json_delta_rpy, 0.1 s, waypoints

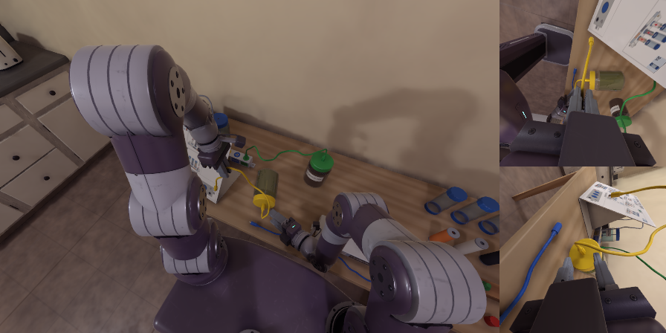R 316 75 74, 40 85 -34, 13 31 94, 40. L 306 259 283, 2 -23 -97, 100 7 0, 9. Base. Camera 7 32 826, 53 25 -81, 42 -91 0

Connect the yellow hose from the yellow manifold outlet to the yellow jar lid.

{"right": {"position": {"x": -3.6, "y": 9.9, "z": -13.5}, "rotation": {"roll": -3.5, "pitch": -13.1, "yaw": 0.5}}, "left": {"position": {"x": -0.2, "y": 0.4, "z": 0.7}, "grip": 0.07}, "base": {"forward": -0.4, "left": 0.2, "turn_left": 0.0}}
